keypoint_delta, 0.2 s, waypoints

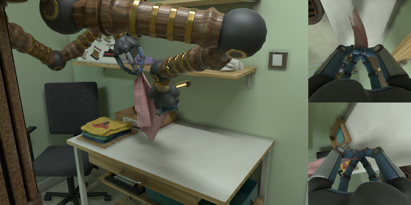R 40 361 1151, 7 72 69, -50 62 -60, 6, tips 0 -13 174, 9 -1 172, -2 12 172, -11 1 172. L -90 207 1269, 39 92 -4, -6 7 100, 2, tips 0 11 175, 10 2 174, -1 -11 175, -11 -1 175. Base. Camera 617, -1 28 96, 100 4 0

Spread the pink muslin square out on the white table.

R505489498494512489501504494t500513491i481501486m502481487r520499486 L498503499496501496492503505t500485489i477498483m500526481r525501482 B500500500
